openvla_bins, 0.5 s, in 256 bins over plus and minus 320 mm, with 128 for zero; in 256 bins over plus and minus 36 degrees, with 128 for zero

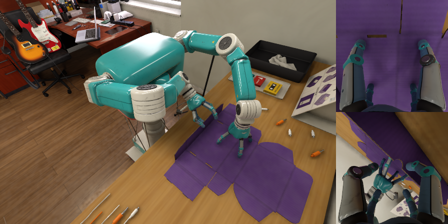R 183 32 732, 62 78 6, 67 -57 47, 76, tips 0 -45 123, 46 0 122, 0 45 123, -45 0 123. L 305 135 750, 6 68 73, 100 -7 -2, 126, tips 0 73 123, 73 0 123, 0 -73 123, -73 0 123. Base. Camera 672, -6 -68 -73

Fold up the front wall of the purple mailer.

132 141 120 111 142 116 154 128 128 128 128 128 128 128 128 128 128 128 128 128 128 128 128 128 128 239 128 128 128 128 128 128 128 129 128 128 128 128 128 128 128
